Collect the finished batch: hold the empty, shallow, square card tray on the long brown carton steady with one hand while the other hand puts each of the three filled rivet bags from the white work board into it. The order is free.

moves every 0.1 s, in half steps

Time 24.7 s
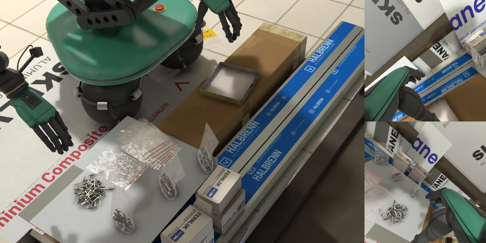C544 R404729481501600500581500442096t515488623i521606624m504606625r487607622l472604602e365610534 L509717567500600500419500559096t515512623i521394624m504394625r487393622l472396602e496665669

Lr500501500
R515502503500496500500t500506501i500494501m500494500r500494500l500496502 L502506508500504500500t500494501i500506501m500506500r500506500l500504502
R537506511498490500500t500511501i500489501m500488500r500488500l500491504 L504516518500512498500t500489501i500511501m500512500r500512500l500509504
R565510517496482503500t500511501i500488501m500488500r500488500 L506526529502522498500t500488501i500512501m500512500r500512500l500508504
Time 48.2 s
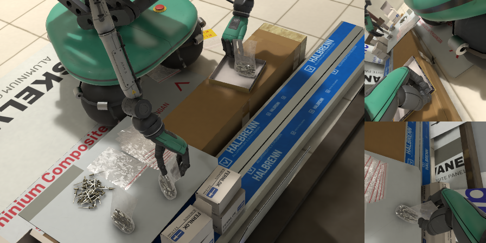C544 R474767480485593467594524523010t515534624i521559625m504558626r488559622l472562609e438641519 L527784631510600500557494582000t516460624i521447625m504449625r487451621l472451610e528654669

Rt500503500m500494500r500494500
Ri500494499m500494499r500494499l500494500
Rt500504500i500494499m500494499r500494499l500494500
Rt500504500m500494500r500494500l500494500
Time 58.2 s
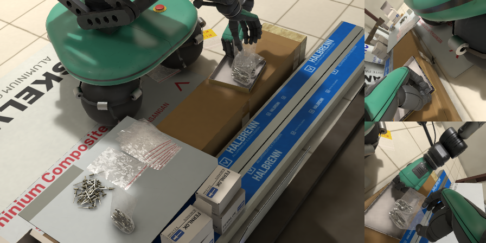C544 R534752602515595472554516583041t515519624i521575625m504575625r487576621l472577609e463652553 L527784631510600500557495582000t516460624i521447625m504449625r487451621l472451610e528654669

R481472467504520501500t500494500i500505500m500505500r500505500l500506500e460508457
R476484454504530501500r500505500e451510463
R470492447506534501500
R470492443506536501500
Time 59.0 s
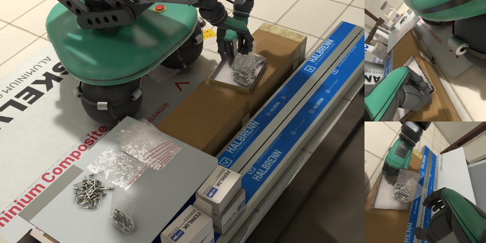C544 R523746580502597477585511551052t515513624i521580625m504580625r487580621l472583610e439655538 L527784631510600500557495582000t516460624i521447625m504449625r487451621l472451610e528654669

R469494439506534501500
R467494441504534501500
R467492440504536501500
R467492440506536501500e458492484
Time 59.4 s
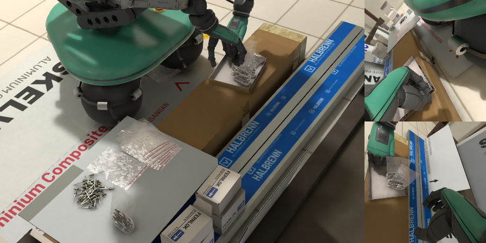C544 R516745567495598482596510527052t515513624i521580625m504580625r487580621l472583610e428655535 L527784631510600500557495582000t516460624i521447625m504449625r487451621l472451610e528654669

R469492439506536501500e462490484
R469494439506536501500e463492487
R467494440506536501500e463492489
R467494440506536501500
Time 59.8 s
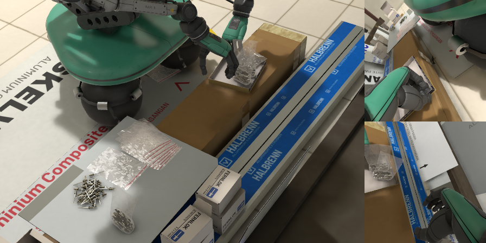C544 R509743554491599489600509501052t515513624i521580625m504580625r487580621l472583610e419653532 L527784631509600500557495582000t516460624i521447625m504449625r487451621l472451610e528654669

R465494440506536501500
R463496440506536501500
R463496442504536499500
R464498444503536495500
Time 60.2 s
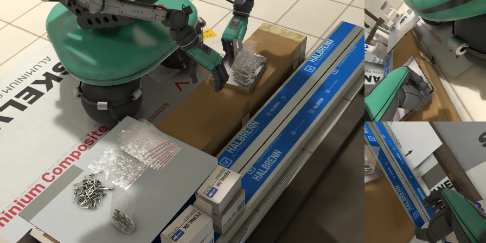C544 R502742543489599496597510478052t515513624i521580625m504580625r487580621l472583610e411650531 L527784631510600500557494582000t516460624i521447625m504449625r487451621l472451610e528654669

R464498446503534495500
R462498445503534495500
R462500447503536493500e471490500
R462500447503536493500
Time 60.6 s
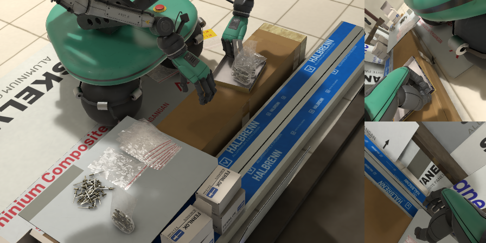C544 R494742529493600502587507451052t515513624i521580625m504580625r487580621l472583610e403648531 L527784631510600500557495582000t516460624i521447625m504449625r487451621l472451610e528654669

R462500447503536495500
R460500447503536495500
R460500447501536496500
R460500447501536496500
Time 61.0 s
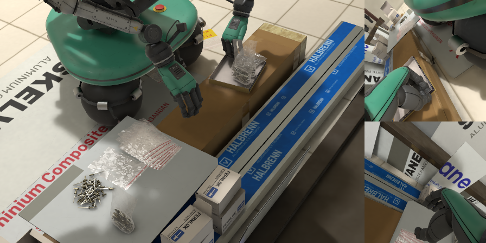C544 R486742518498600505571505430052t515513624i521580625m504580625r487580621l472583610e397646532 L527784631510600500557494582000t516460624i521447625m504449625r487451621l472451610e528654669

R460502447503536493500
R458502447503536493500
R460500447503536495500e488492501
R462500447503536495500e491492498
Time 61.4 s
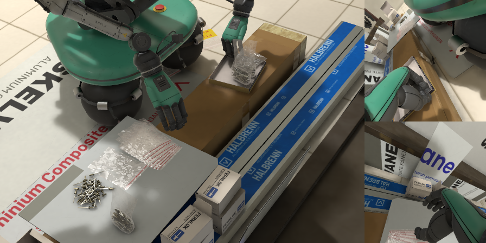C544 R478742506504600508550505413052t515513624i521580625m504580625r487580621l472583610e393645533 L527784631510600500557494582000t516460624i521447625m504449625r487451621l472451610e528654669

R460500447503536495500
R461502451503536495500
R463500453501536496500
R466502456503536495500
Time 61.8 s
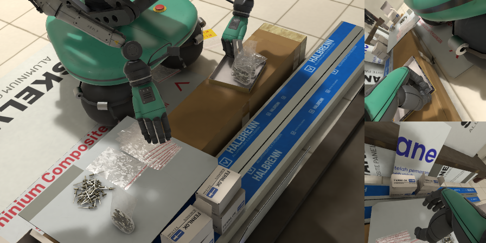C544 R470743495510599508525506403052t515513624i521580625m504580625r487580621l472583610e391644534 L527784631510600500557494582000t516460624i521447625m504449625r487451621l472451610e528654669

R469502460503534493500
R471504459501534494500
R465506450499534494500e509506502
R458508437499534494500e510506498
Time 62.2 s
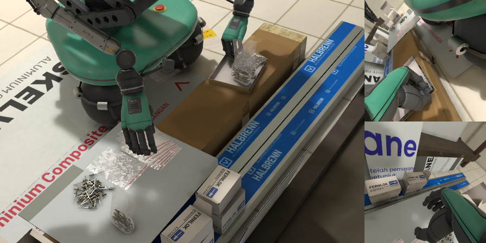C544 R464744486516598507500507400052t515513624i521580625m504580625r487580621l472583610e391645535 L527784631510600500557494582000t516460624i521447625m504449625r487451621l472451610e528654669

R457510433496534493500e515510501
R458514437496536493500e519516504
R463512440496536493500e524516505
R466512444496536493500e528518504
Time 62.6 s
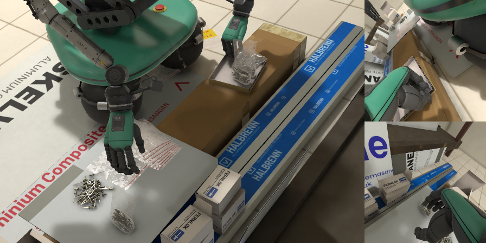C544 R455746471523597500474506404052t515513624i521580625m504580625r487580621l472583610e394647536 L527784631510600500557494582000t516460624i521447625m504449625r487451621l472451610e528654669

R468512447494534493500e533518501
R469512449494534493500
R475510458497528495500
R481506469497520496500
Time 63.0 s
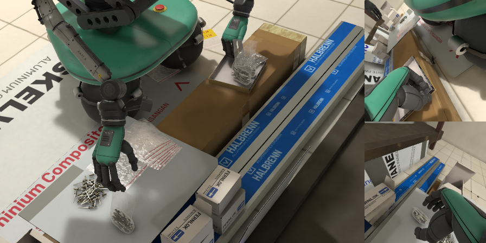C544 R450749460527596491452506412052t515513624i521580625m504580625r487581621l472583610e401651536 L527784631510600500557494582000t516460624i521447625m504449625r487451621l472451610e528654669

R490502484498510498500
R497500495
hold
hold
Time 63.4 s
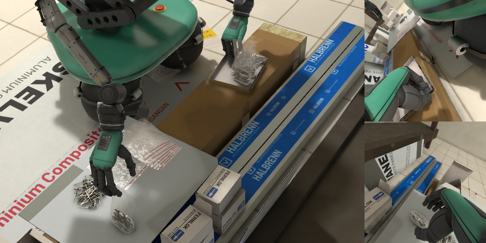C544 R448749457527596489448505414052t515513624i521580625m504580625r487581621l472583610e402651536 L527784631510600500557494582000t516460624i521447625m504449625r487451621l472451610e528654669

hold
hold
hold
R500500500
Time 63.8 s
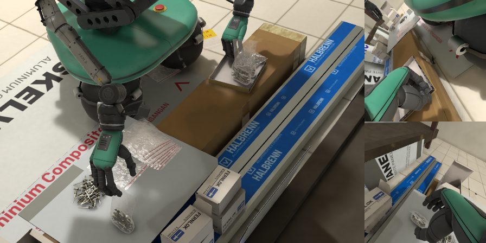C544 R448749458527596489449505414052t515513624i521580625m504580625r487581621l472583610e402651536 L527784631510600500557494582000t516460624i521447625m504449625r487451621l472451610e528654669

hold
hold
R498500500
hold
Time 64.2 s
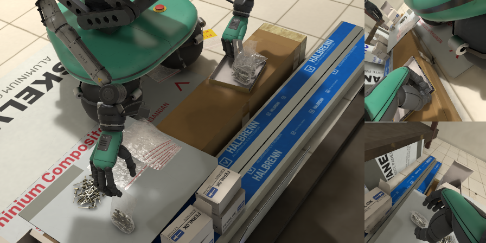C544 R448750457527596489449505414052t515513624i521580625m504580625r487581621l472583610e403651536 L527784631510600500557494582000t516460624i521447625m504449625r487451621l472451610e528654669

hold
hold
hold
hold
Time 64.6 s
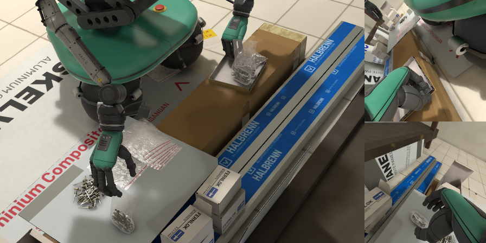C544 R448750457527596489449505414052t515513624i521580625m504580625r487581621l472583610e403651536 L527784631510600500557494582000t516460624i521447625m504449625r487451621l472451610e528654669

hold
hold
hold
hold
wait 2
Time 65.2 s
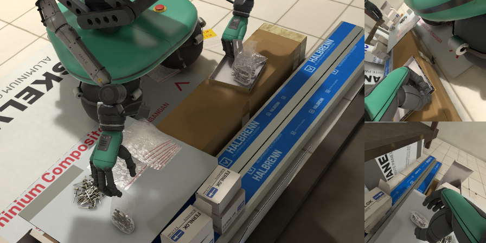C544 R448750457527596489449505414052t515513624i521580625m504580625r487581621l472583610e403651536 L527784631510600500557494582000t516460624i521447625m504449625r487451621l472451610e528654669

R496520501500504498500
R492542500501508496500
R489554496501508496500
R488550492500506498500t500503500i500497500m500497500r500497500l500498500
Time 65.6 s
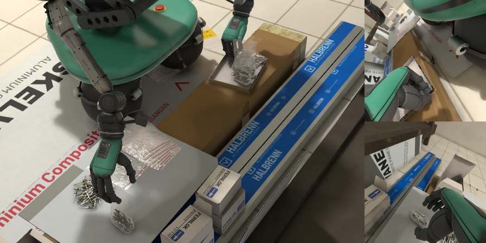C544 R447757457529595489445507417052t515513624i521580625m504580625r487581621l472583610e410654536 L527784631510600500557494582000t516460624i521447625m504449625r487451621l472451610e528654669

R490544492t500509500i500492500m500492500r500492500l500493500
R490534492t500512500i500488500m500488500r500488500l500489500
R493518495500500500500t500511500i500488500m500488500r500488500l500489500
Rt500510500i500487500m500488500r500488500l500489500
